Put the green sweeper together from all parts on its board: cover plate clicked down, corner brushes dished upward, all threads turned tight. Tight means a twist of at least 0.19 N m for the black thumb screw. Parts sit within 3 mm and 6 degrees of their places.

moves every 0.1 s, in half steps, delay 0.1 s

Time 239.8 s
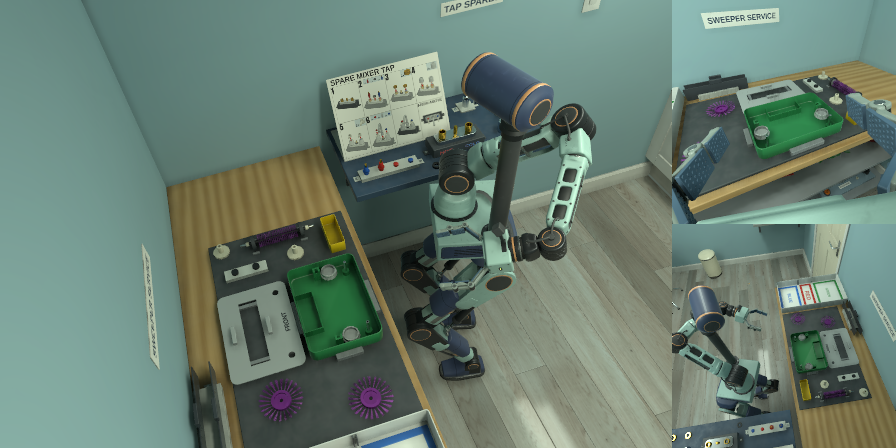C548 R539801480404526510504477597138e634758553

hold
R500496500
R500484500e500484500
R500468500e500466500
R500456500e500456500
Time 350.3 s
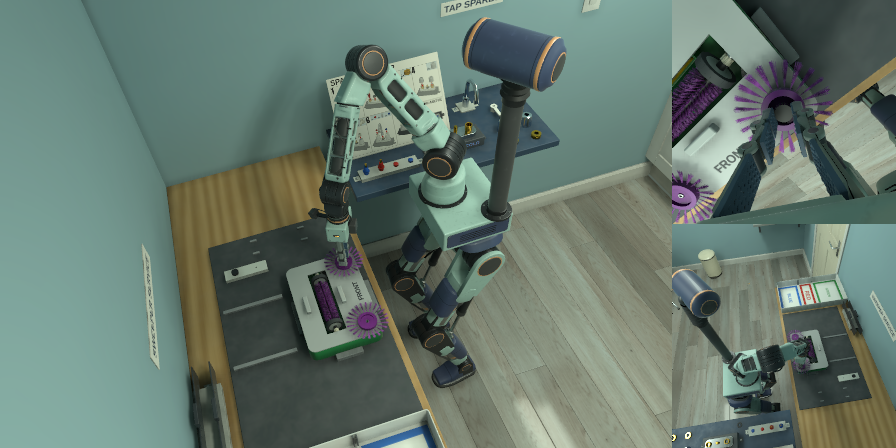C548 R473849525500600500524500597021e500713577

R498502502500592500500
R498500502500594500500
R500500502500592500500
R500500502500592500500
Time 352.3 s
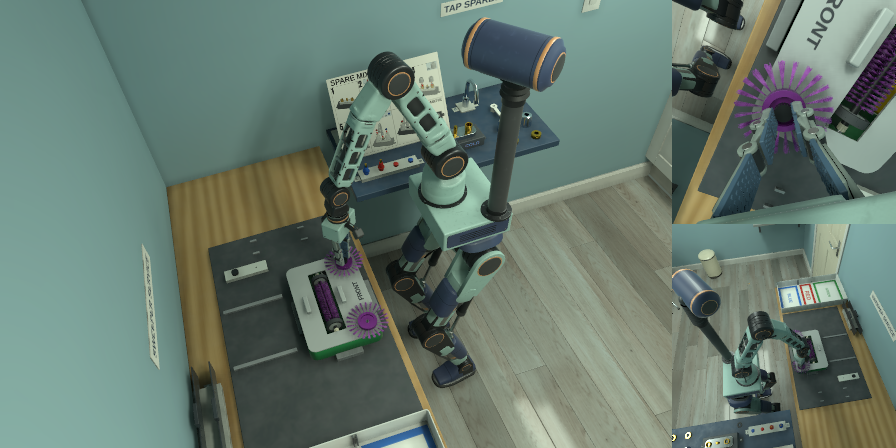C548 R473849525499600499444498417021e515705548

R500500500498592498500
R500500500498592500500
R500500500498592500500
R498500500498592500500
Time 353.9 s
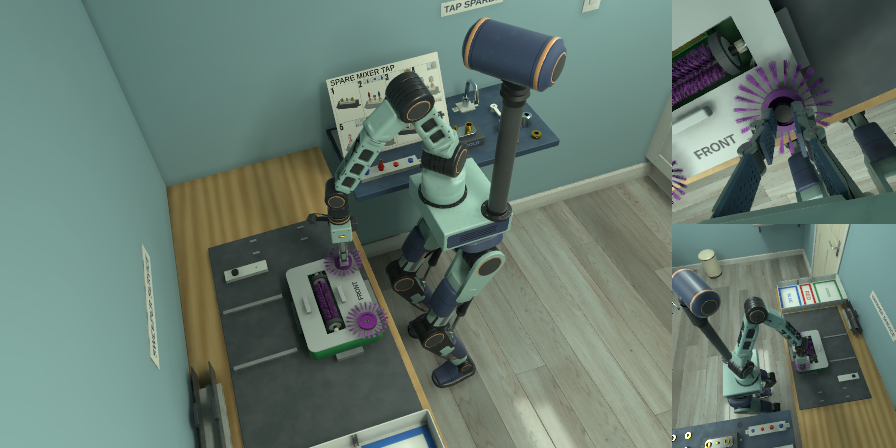C548 R473849525498600500489499599022e524708528

R496500506
R500500500500500500500
hold
hold
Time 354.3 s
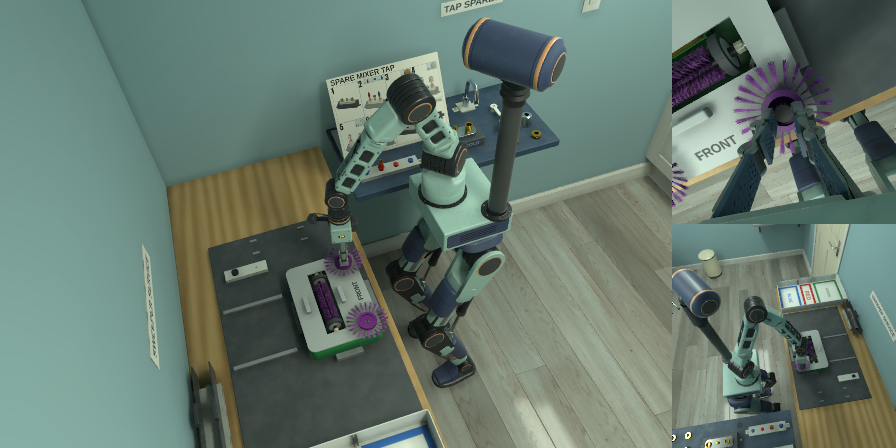C548 R473849525498600500490499599021e525708527

hold
R500500502500502500510
hold
hold
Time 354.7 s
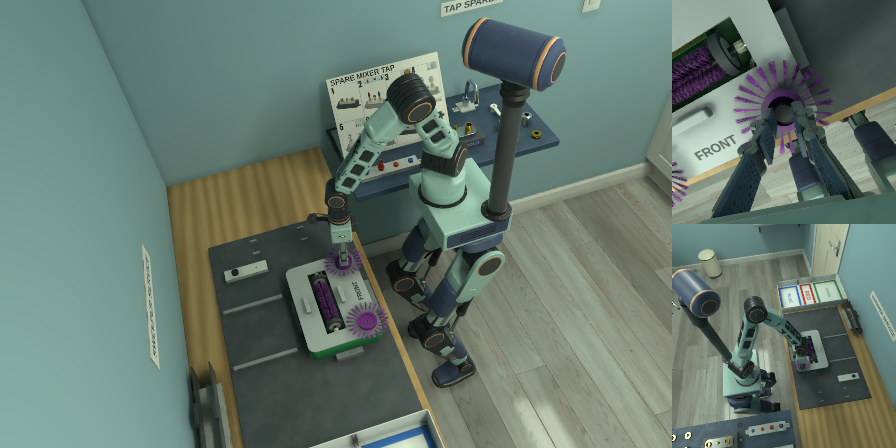C548 R473849525498600500490499599022e525708527

R500500500
hold
R498484502
R494464504502500500506e534492494
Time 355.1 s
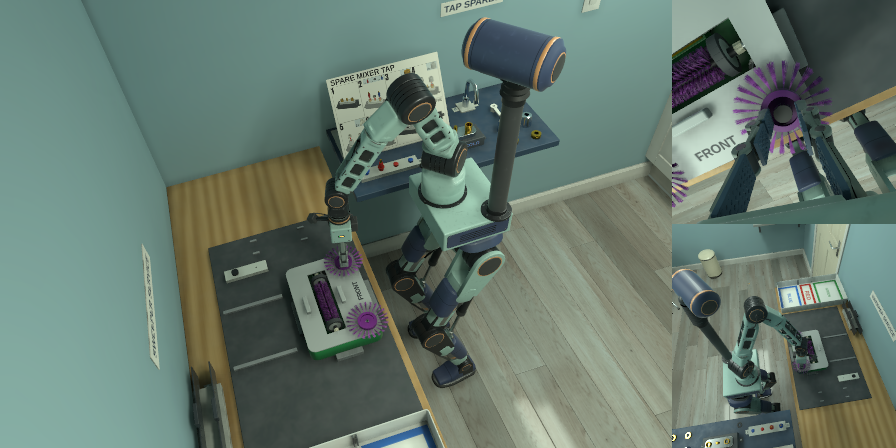C548 R473849525498600500490499600032e525708527

R472456504502480500500e525500485
R442462503500454500500e493506488
R420482505500432500500e458514496
R414502505502418500500e434522504
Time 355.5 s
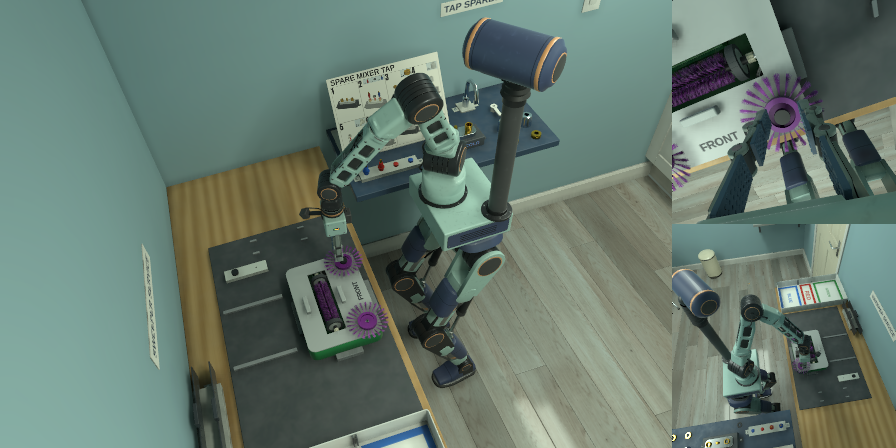C548 R467841526498600500474499597038e528707526

R418512505502412500500e430526508
R422512504500412500500e435524514
R426510504500410500500
R430508502500412500500
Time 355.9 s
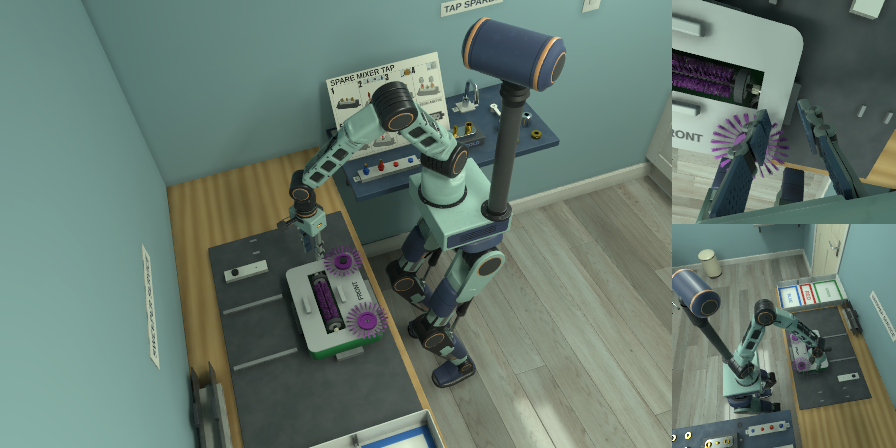C548 R448843526499600500421499561038e513713527

R432508502500410502500
R432510504500410502500
R434508504502410500500
R434508504502412500500
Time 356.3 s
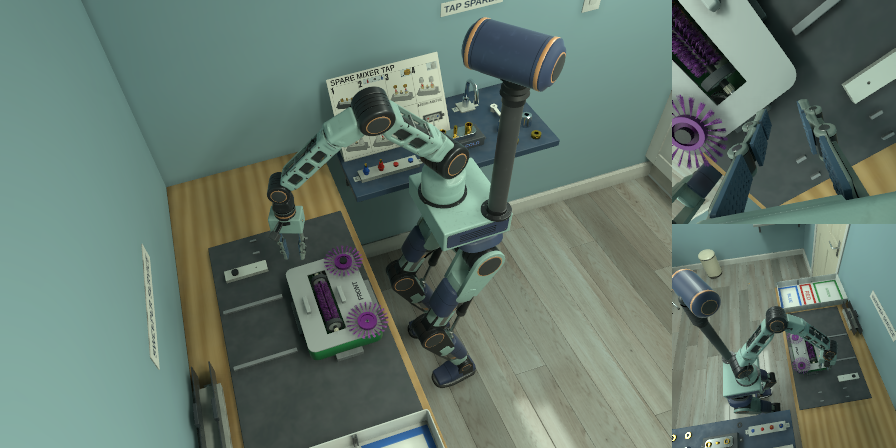C548 R433845527500600499400500498038e501718531

R434510502500410502500
R434510504500412502500
R434508504500412500500
R432510502500410500500
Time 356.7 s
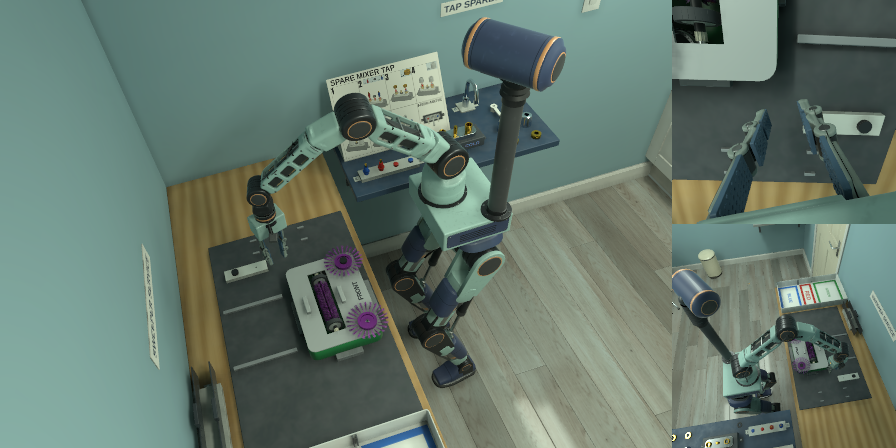C548 R419846528500600500423500436038e490726537

R430510502500412502500
R426510504500410502500
R420512505500410502500
R416514505500412502500
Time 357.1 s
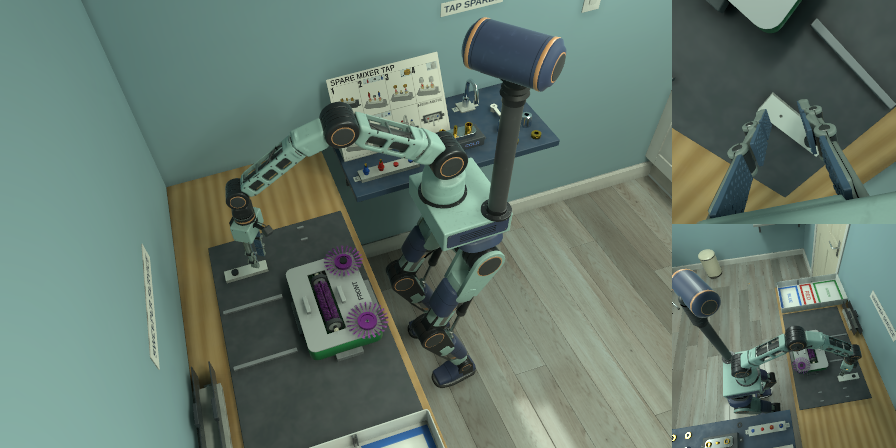C548 R403848528501600500480500402038e478737543

R424520502500426502500
R436526502500442502500
R452528501500460502500
R466522502500474502500
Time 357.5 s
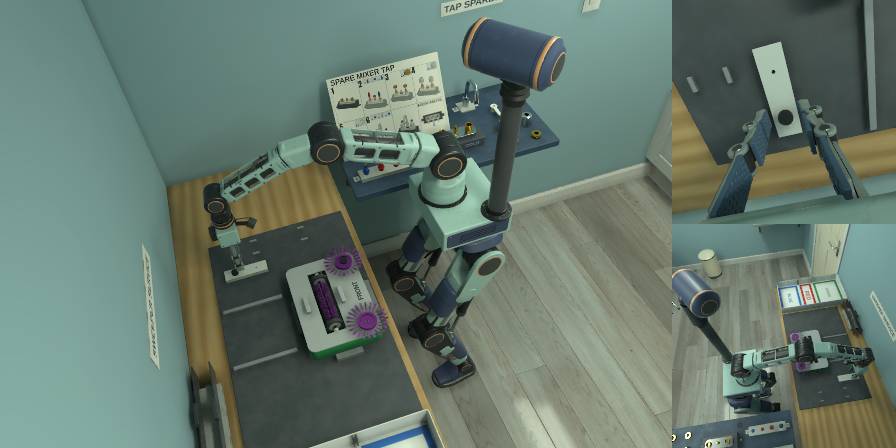C548 R387853529501600500536499407038e468755547

R482512501500486502500
R492504498
hold
hold
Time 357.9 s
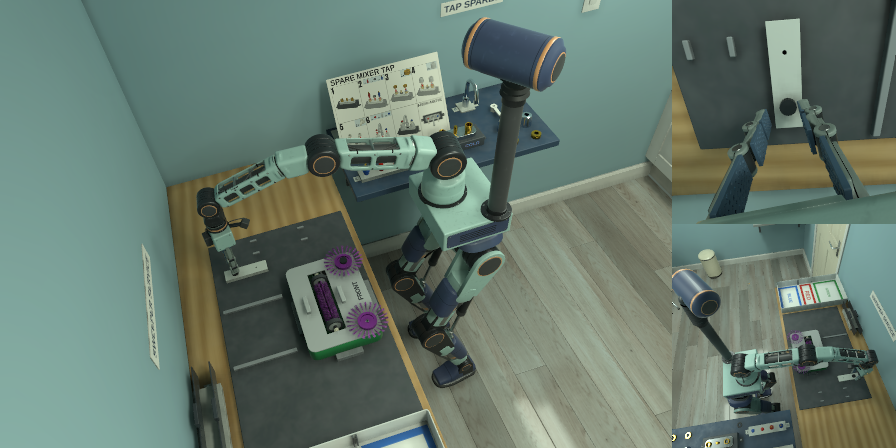C548 R382856529501600500548500412038e465764547

hold
hold
hold
R498498498
hold
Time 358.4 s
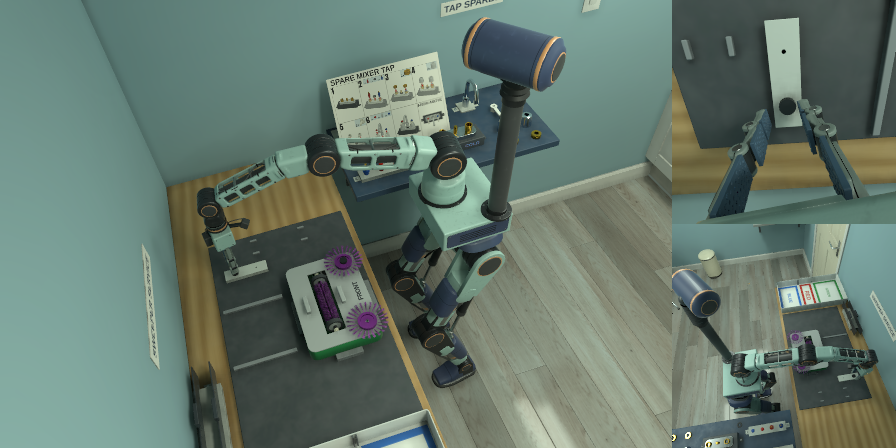C548 R382856529500600500548500412038e465764547

hold
hold
R502514498
R504528496
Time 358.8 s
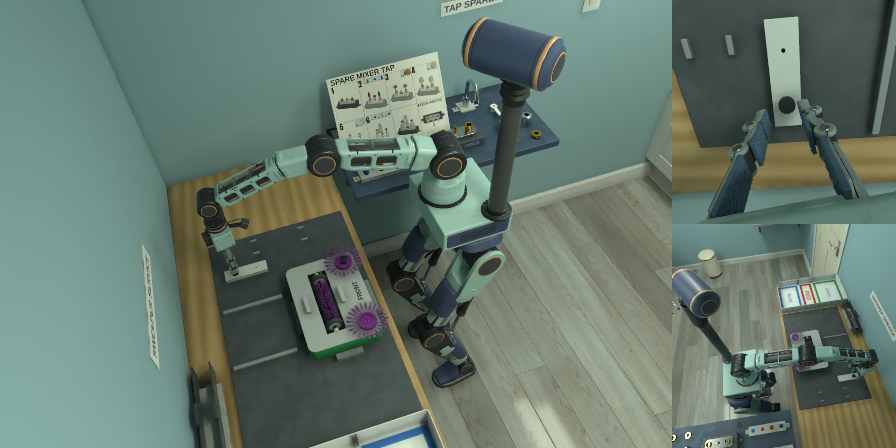C548 R382856529500600500548500412038e465764547

R502532498
R500524500
R500512500
hold
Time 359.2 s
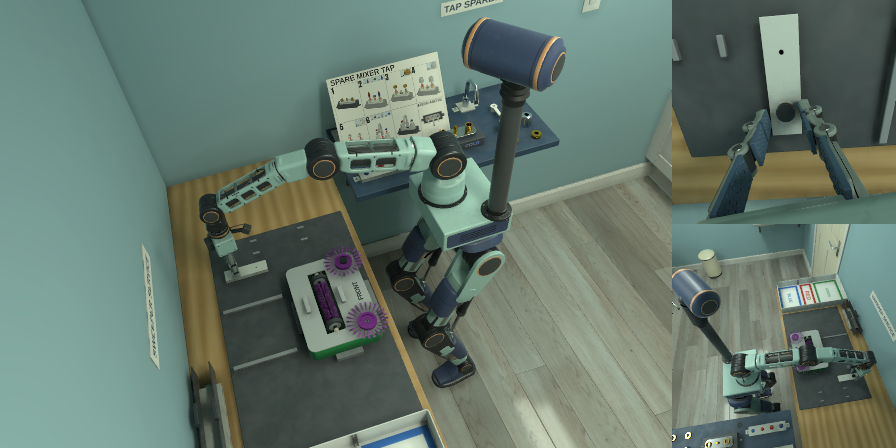C548 R382862528501600500548500412038e464767547

hold
R500500500500500500479
hold
hold
hold
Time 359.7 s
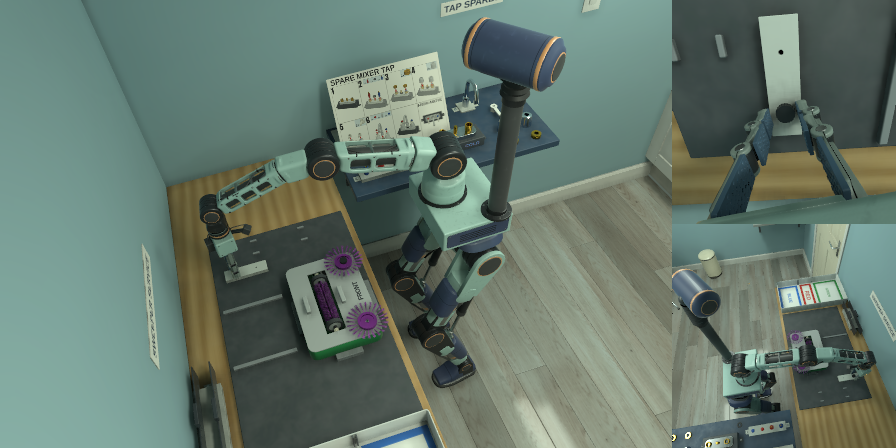C548 R383862528500600500548500412028e464767547

hold
hold
R500500502500500500494
hold
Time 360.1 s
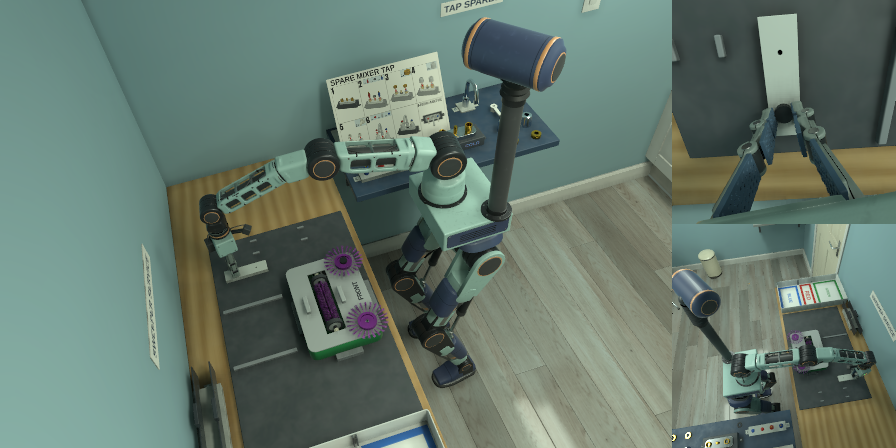C548 R383862528501600500548499412022e464767547

hold
hold
hold
R498480502
R500456502
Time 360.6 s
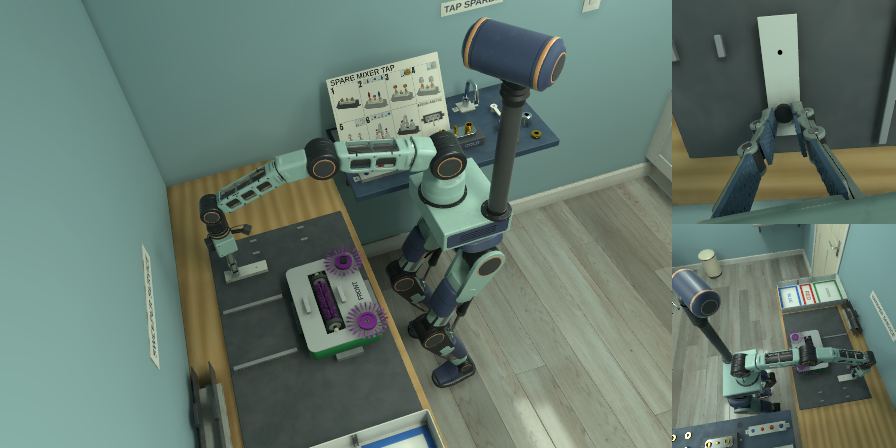C548 R383862528501600499548499412021e464767547

R504428500500498502500
R516416491500490500500
R541420476500472500500
R566444462502454498500
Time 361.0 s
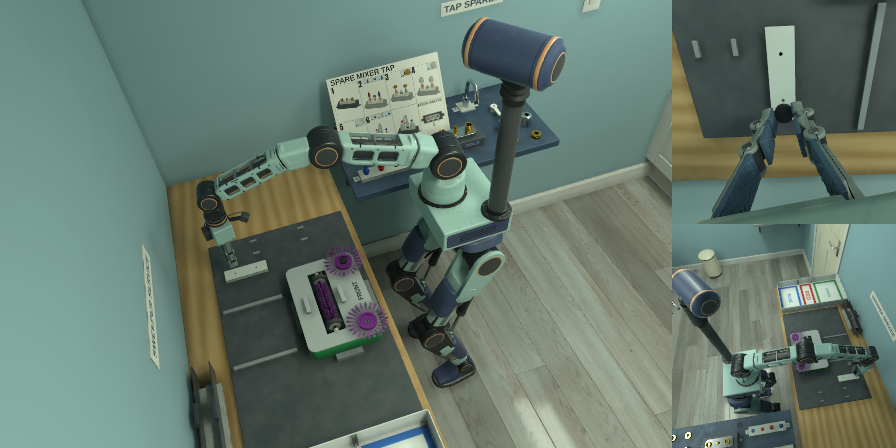C548 R385846527500600499553500415021e467757547

R582466455502436498500
R589484451502424498500
R589492453500418498500
R587494451500412498500
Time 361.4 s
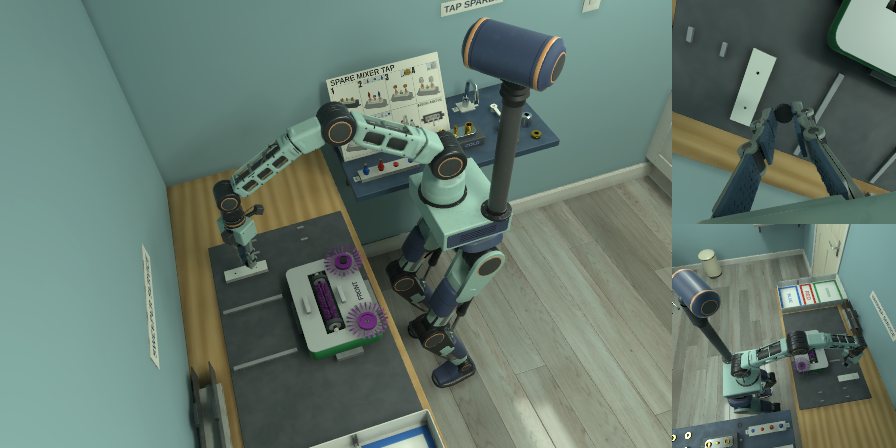C548 R403839517500600500587500452021e477737546

R582496455500412500500
R580496455500412500500
R578496458502412498500
R576496460502412498500
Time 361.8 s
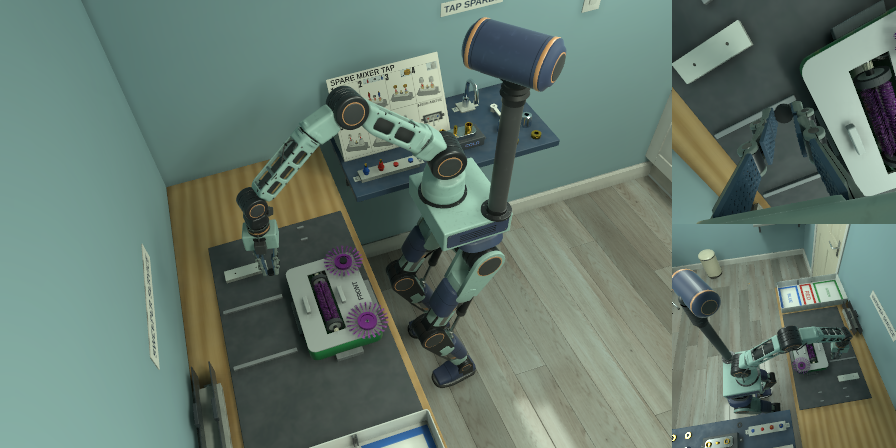C548 R421838508499600500599501517021e486726548

R572496460500414498500
R574496460500412500500
R572498460500414500500
R574500460500414498500
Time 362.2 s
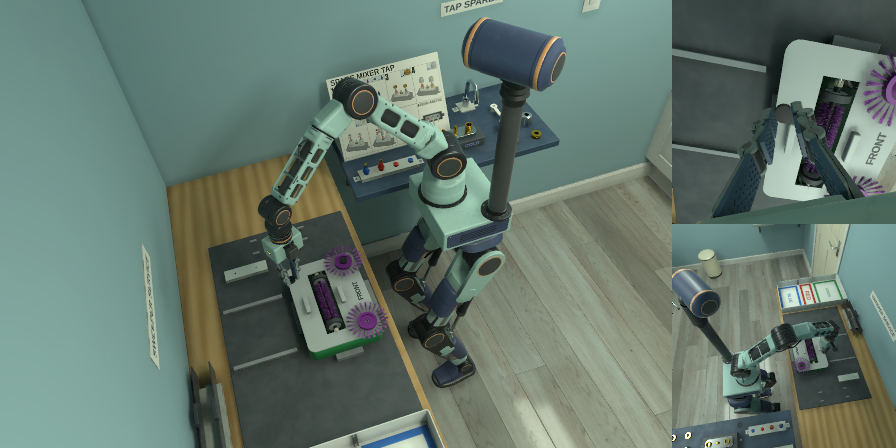C548 R438838499499600500567500574021e491720549

R574502460500414498500
R574504460500414500500
R576504458500414500500
R578504458500414500500
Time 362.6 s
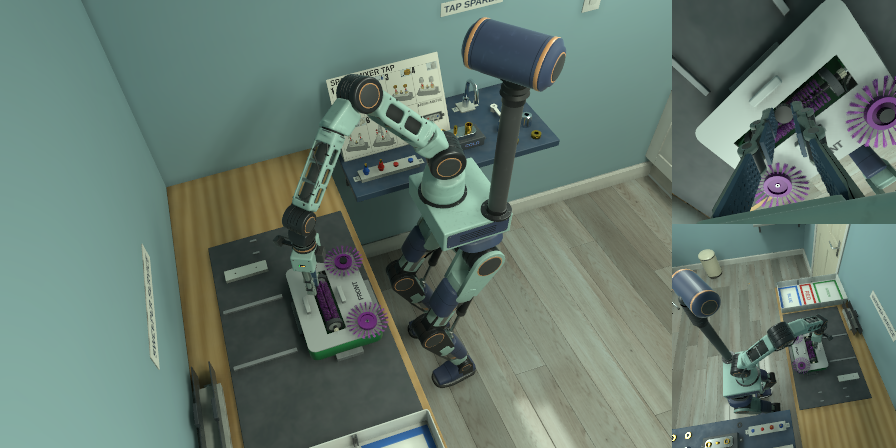C548 R454838490499600500507500600021e494717550

R584504455500412500500
R587506453500412498500
R589508451500416498500
R587510451500424500500
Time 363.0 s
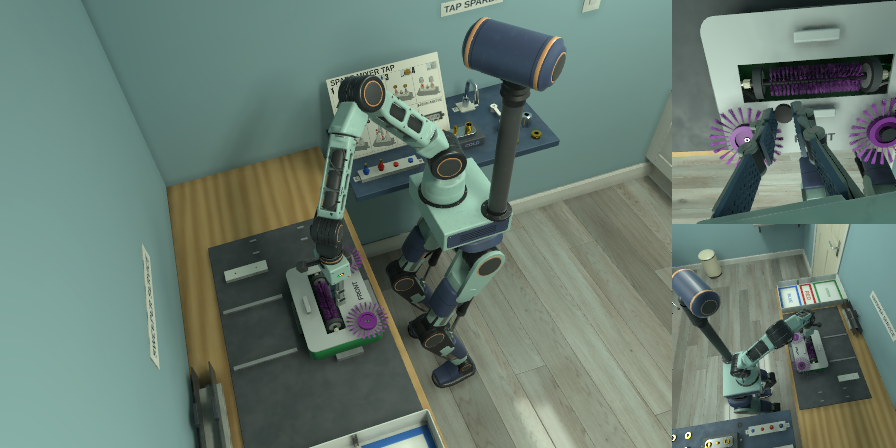C548 R472839481500600500444500583021e496717548

R574516460500440500500
R558524469500458498500
R539526478500472498500
R525520487500482500500
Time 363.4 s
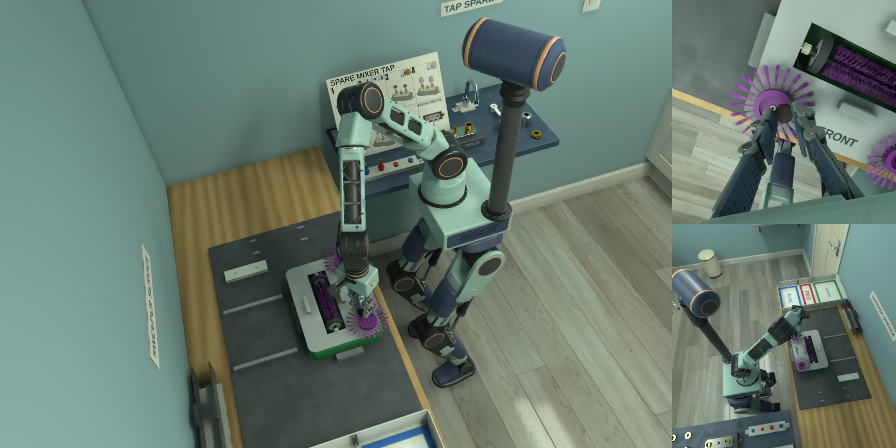C548 R487843473500600500415500553021e495719542

R514510493
hold
hold
hold
R500502500
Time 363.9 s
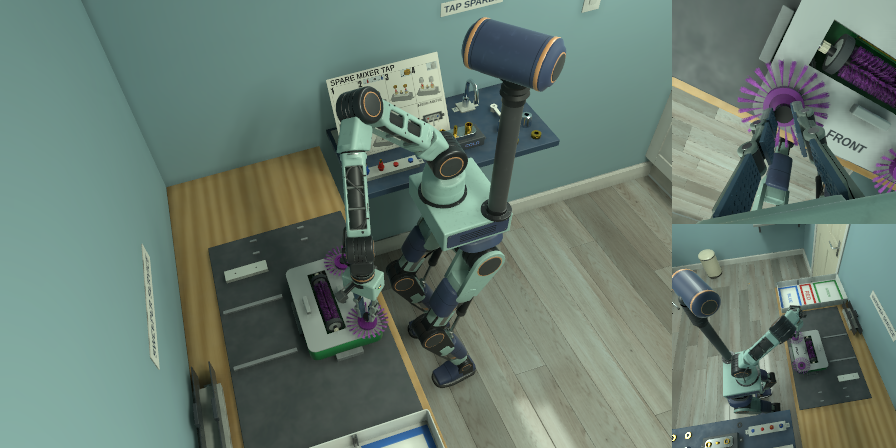C548 R490845471500600500412500548021e494720540

R500504500
R498506502
R498508502
R500508500
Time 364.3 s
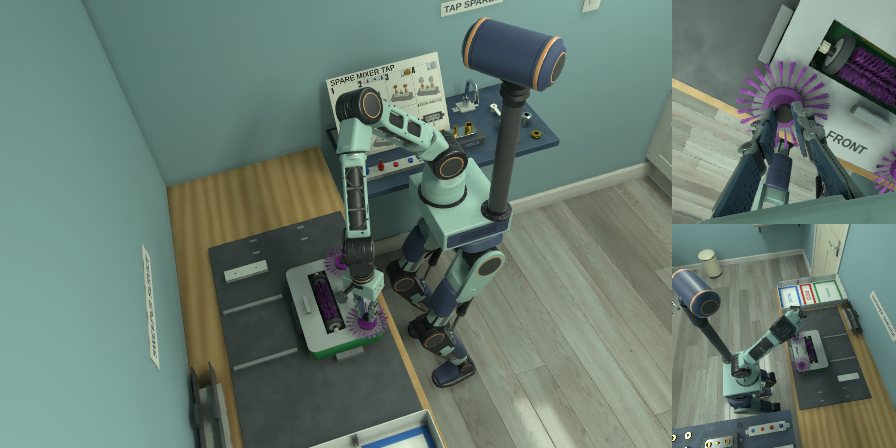C548 R489846472500600500412500548021e494721539

R502508498
R500510500
R500510500
R500508502
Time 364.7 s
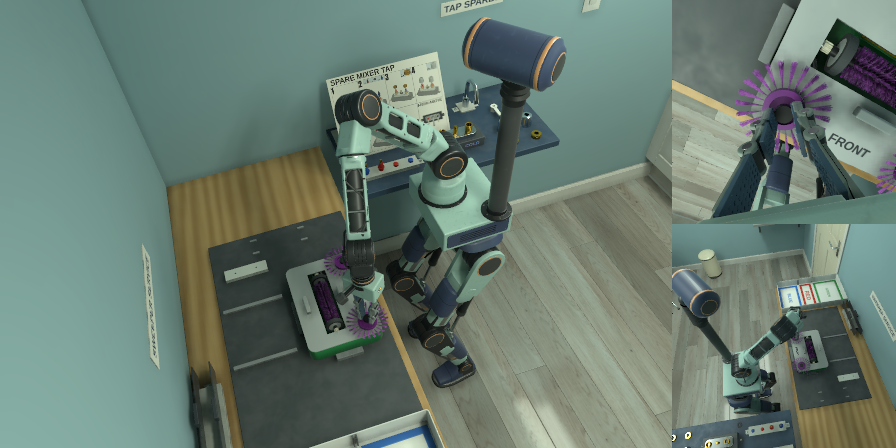C548 R490848471500600500412500548021e493721539

R500504502500500500500
R500500500
hold
hold
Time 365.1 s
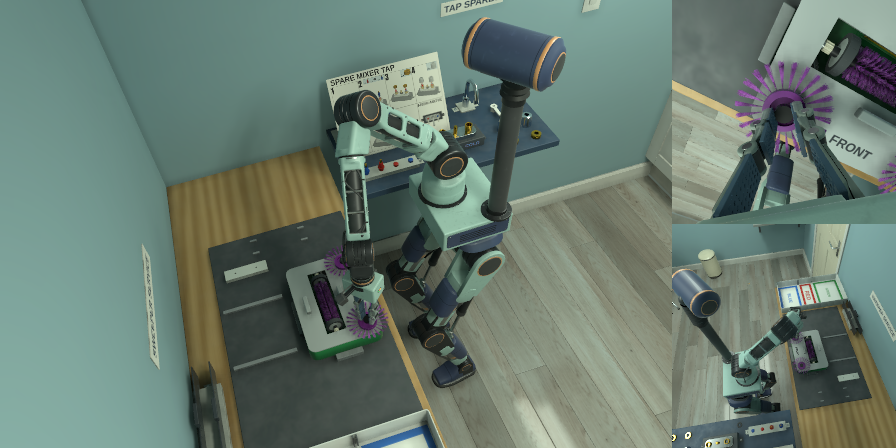C548 R490849471500600500412500548021e493722538

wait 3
R498500502500506500500
R498500502500538500500
R498500502500574500500
R498500502502590500500
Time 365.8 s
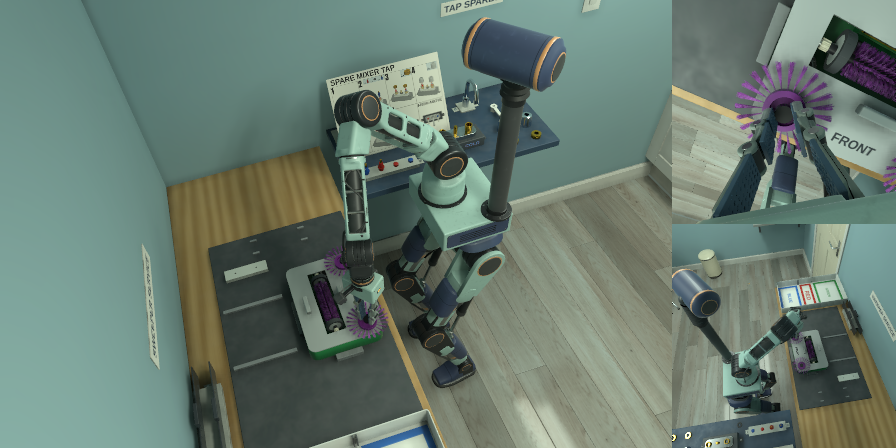C548 R490849471501600500419501558021e493721538

R498500502502594500500
R498500502500592500500
R498500502500594500500
R498500502502594500500
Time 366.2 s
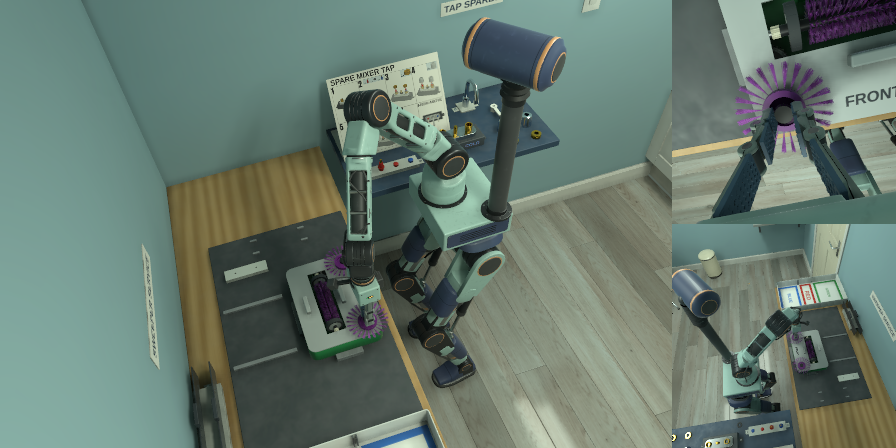C548 R490849471500600499473501596021e500718534

R496500504502596500500
R496500504502594498500
R496500504502596498500
R496500504502594500500
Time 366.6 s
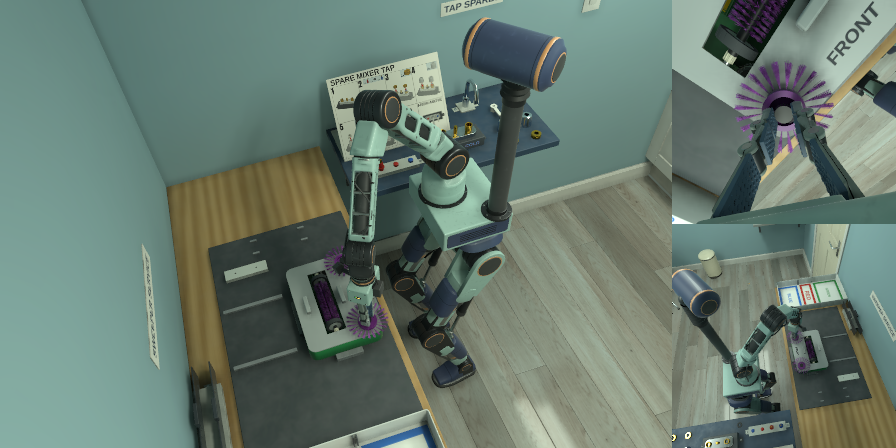C548 R490849471501600500542500591021e505716530

R496500504502592500500
R496500504502592500500
R496500504502596500500
R496500504500594500500
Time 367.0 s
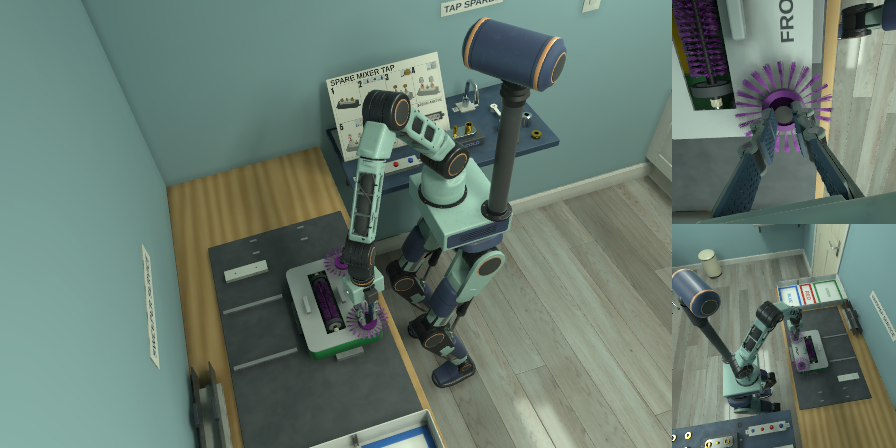C548 R490849471500600500590500543021e511714526

R496500506500594498500
R496500506502592498500
R496500506502594500500
R496498506502594500500
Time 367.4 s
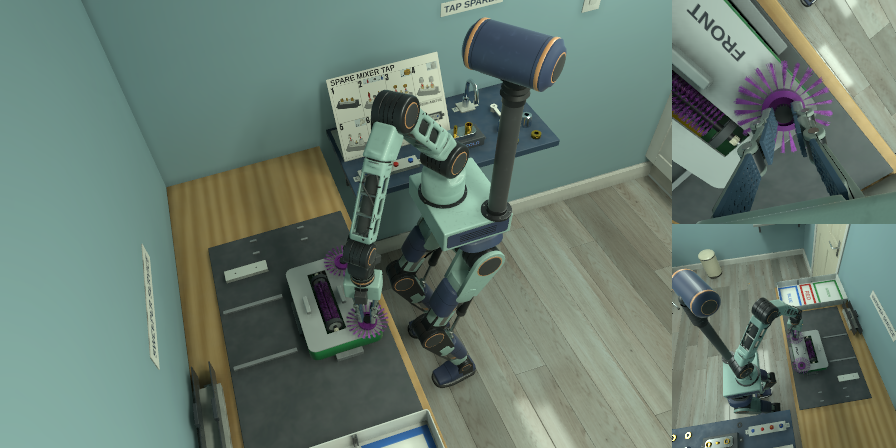C548 R490849471501600500597499475021e516713523

R496498506500594498500
R496500506500596498500
R496500506500596498500
R496500504500594498500
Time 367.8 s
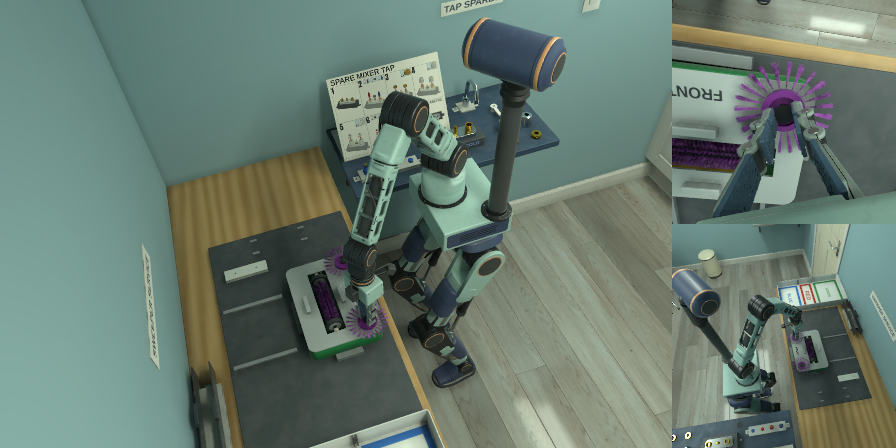C548 R490849471500600500558499419021e521713520

R496498506498594500500
R496498506498592500500
R496498504498596500500
R496500504498596500500
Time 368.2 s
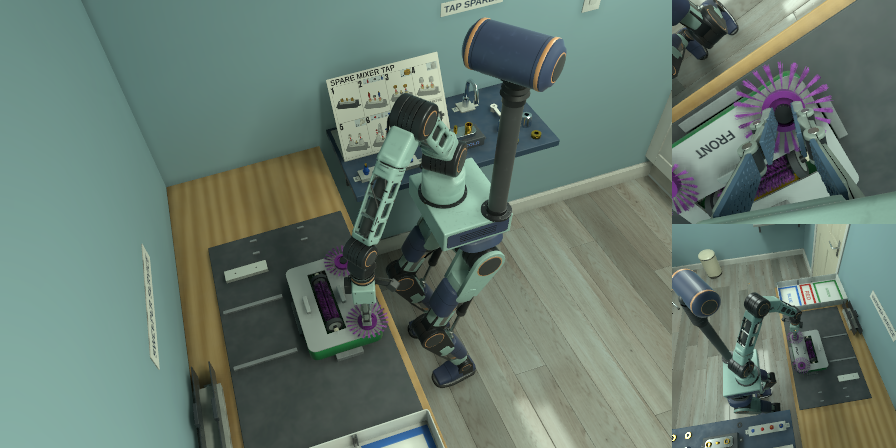C548 R490849471501600499493499400021e526713517

R496500504498594500500
R494498504498594500500
R494498504498594500500
R494498504498594502500
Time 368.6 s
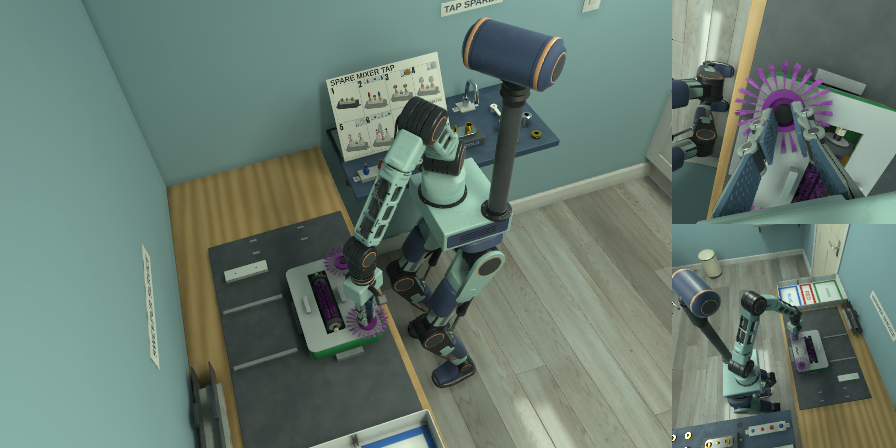C548 R490849471501600498430499428021e531714513

R494498504500594502500
R494498504500596500500
R494498506498594500500
R494498506498592502500
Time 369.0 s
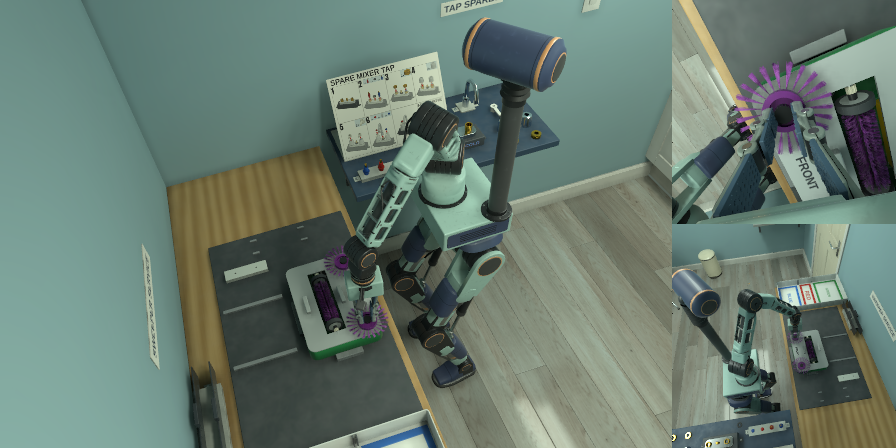C548 R490849471500600498400500491021e537715509

R494498504500580502500
R494498504500552500500
R494498504500526500510
hold
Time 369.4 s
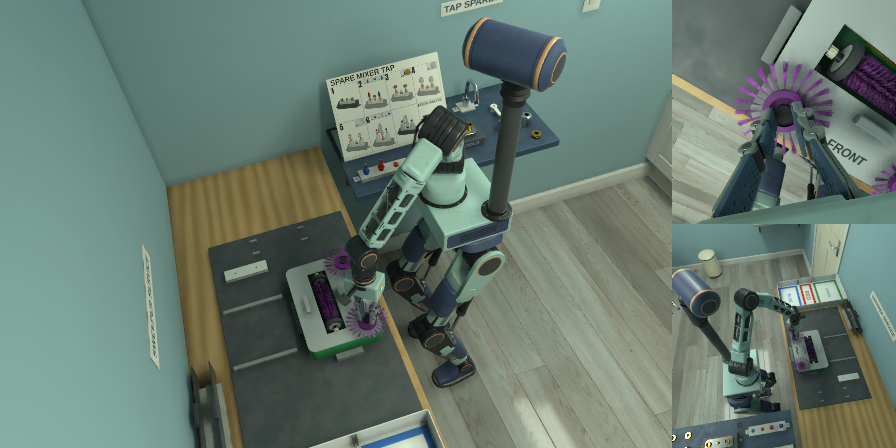C548 R490849471499600498410500544021e541716507

hold
hold
R500502500
hold
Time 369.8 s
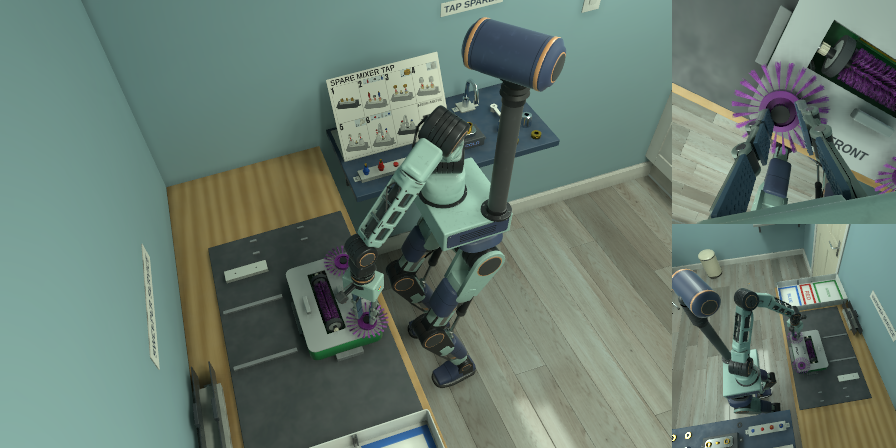C548 R490849471499600498412500548032e542716506

hold
hold
R500498500502452502500
R500498500502402502500
R500498500502384502500
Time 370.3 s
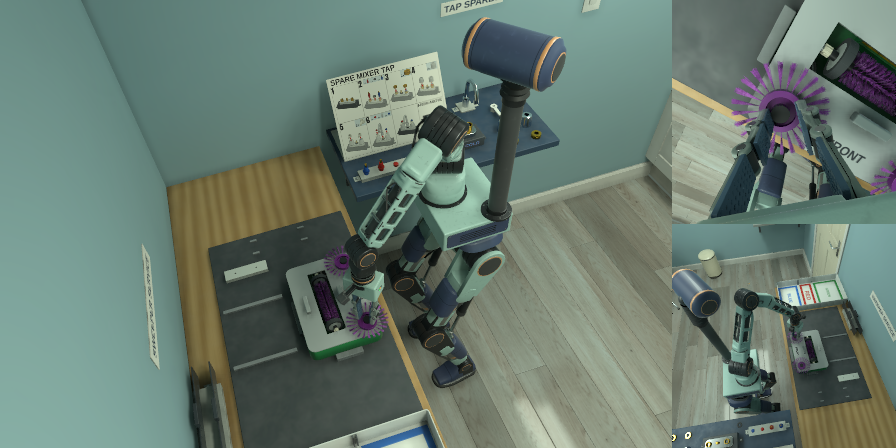C548 R490849471499600498406499535032e541716507

R500498500502382502500
R502498498502382502500
R500498498502380502500
R500500500502384502500
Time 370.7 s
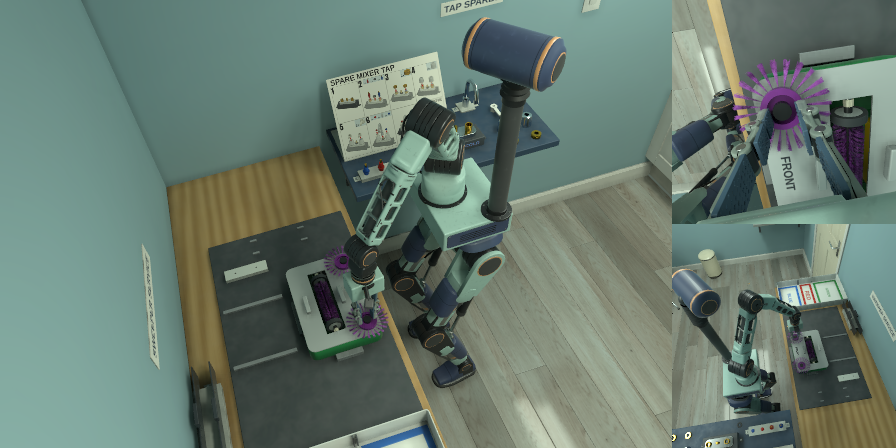C548 R490849471499600498415498448032e534713512

R500500500502384502500
R500500500502384502500
R500500500502384502500
R502500500502382500500
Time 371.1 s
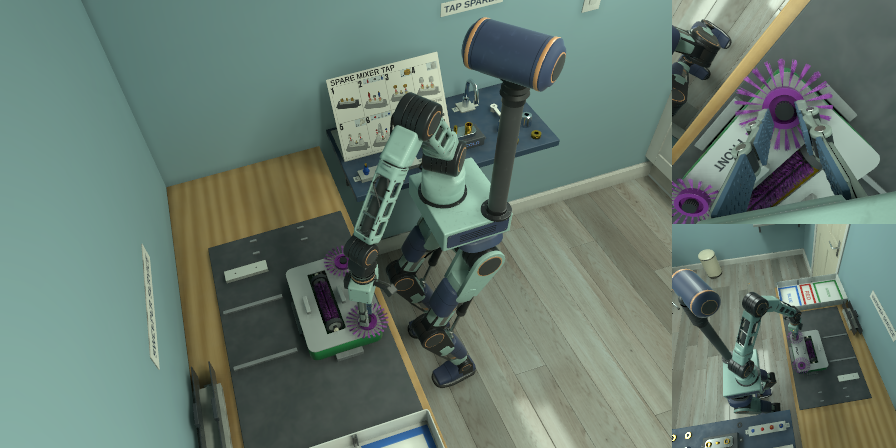C548 R490849471499600499486498401032e527712517

R502500500502380500500
R500500500502382502500
R500500500502380502500
R500500500502384502500
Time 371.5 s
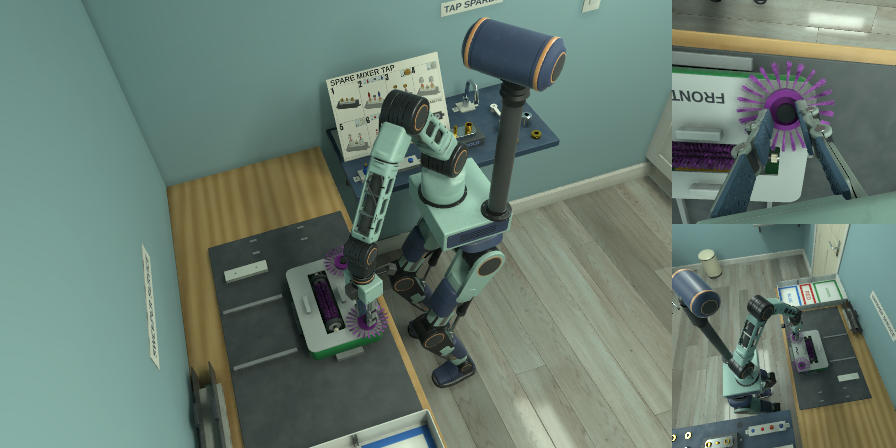C548 R490848471499600499570500428032e520712521

R500500498500382500500
R502500498500384500500
R500500500502382502500
R500500500502382502500
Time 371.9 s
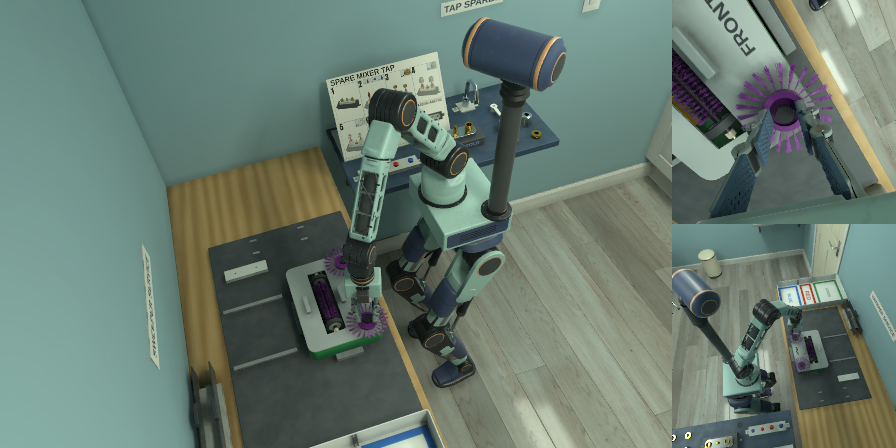C548 R490848471500600499600500509032e513713526

R500500500500382500500
R500500500500382500500e473508518
R502500500500382502500
R502502500500384502500
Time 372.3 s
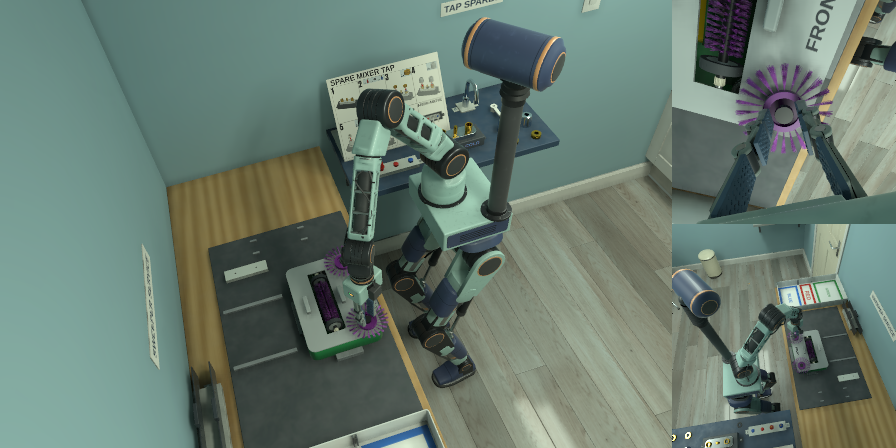C548 R489848471500600500555500584032e507715530

R500502502500382502500
R500502500500384500500
R502502500502382500500
R500502500500380502500
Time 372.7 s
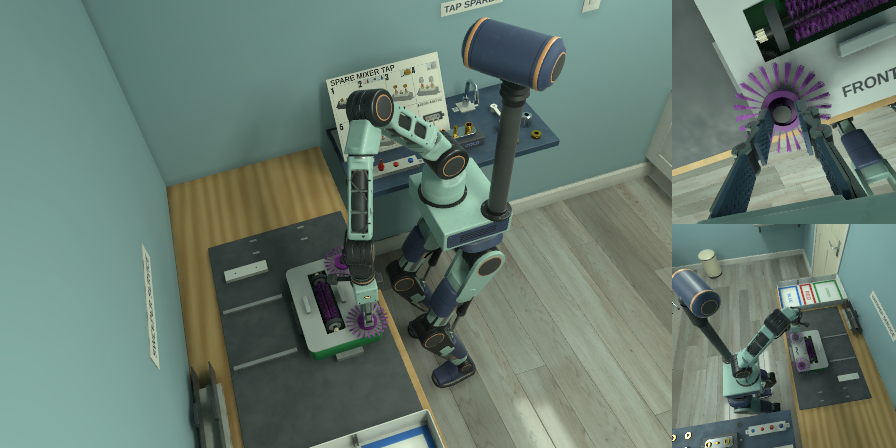C548 R490849471500600500470500595032e499718535

R500502500500390502500
R500502500500434500500
R500500498
R500500500500498500500
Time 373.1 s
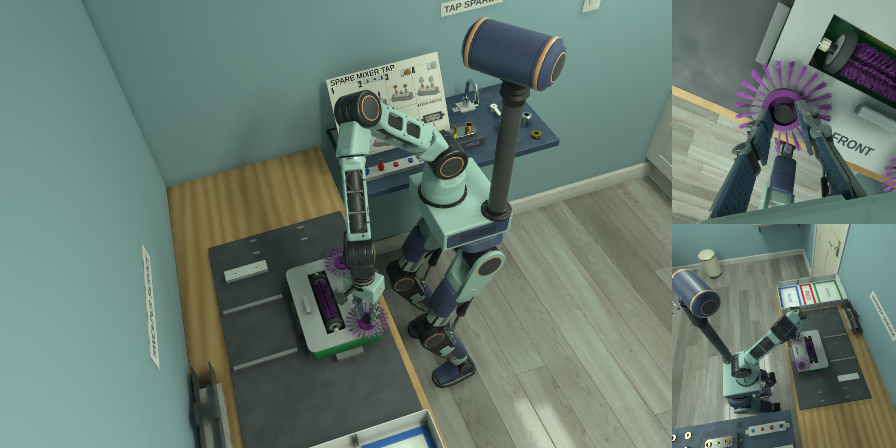C548 R490849471500600500413500550032e492722538

hold
R500500500500500500486
hold
hold
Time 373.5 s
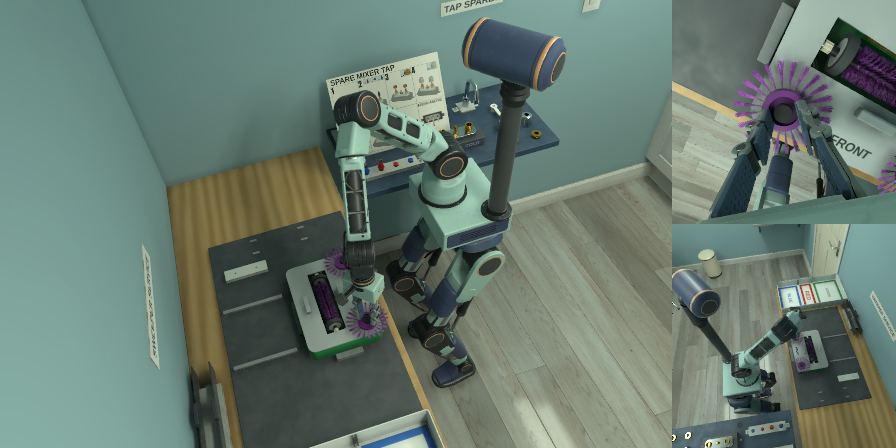C548 R490849471500600500412500548029e492722538

hold
hold
R500500500500500500495
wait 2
R500502500500508500500
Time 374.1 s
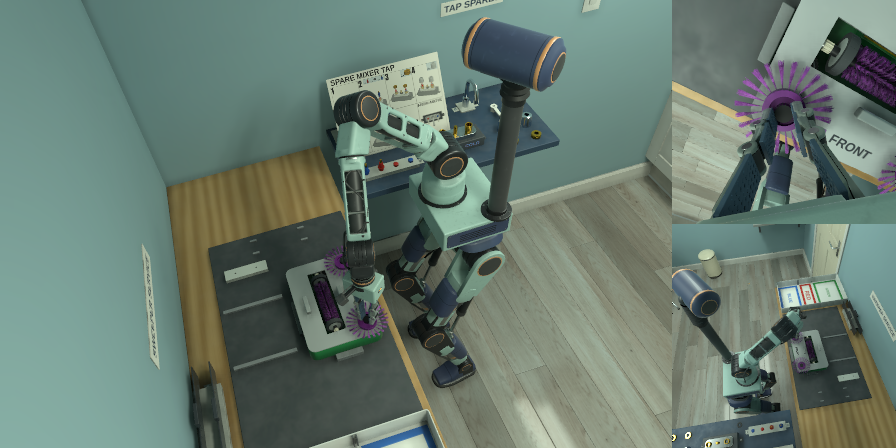C548 R490849471500600500412500548022e492722538

R500502500500540500500
R500502500500574498500
R500502500500590498500
R498502502500592500500
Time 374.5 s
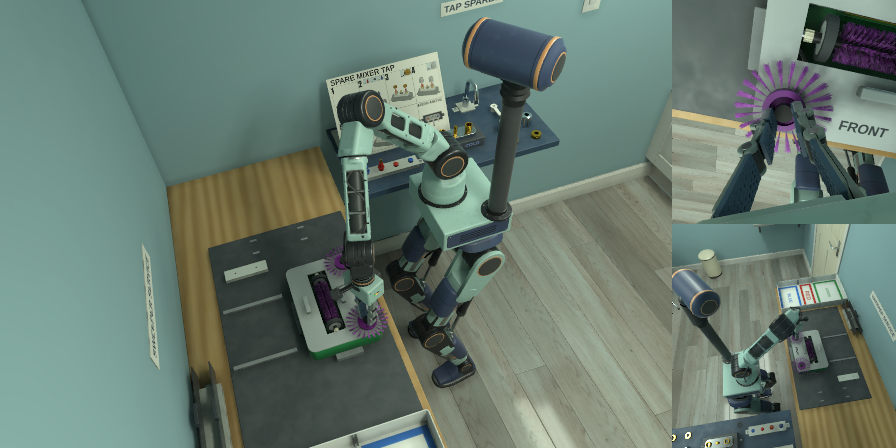C548 R490849471500600500430500571022e495721537

R498502502500594500500
R498502502500594500500
R498502502500594498500
R498502502500592498500
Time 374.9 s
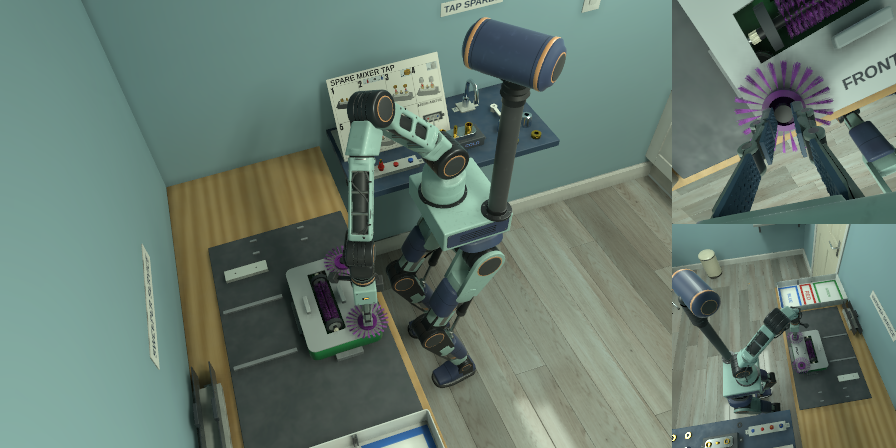C548 R490849471500600500500500600022e501717533

R498502502502592500500
R496502504502594500500
R496500504502594500500
R496500504502592500500
